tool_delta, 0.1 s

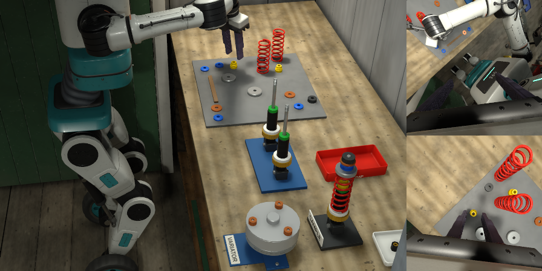R 103 1053 1800, 12 99 12, 70 -1 -71, 44. L -125 657 1784, -22 91 -36, -36 -41 -83, 128. Base. Camera 1124, 0 62 78, 100 1 0

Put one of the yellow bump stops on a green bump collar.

R500499511500501500500 L500500500
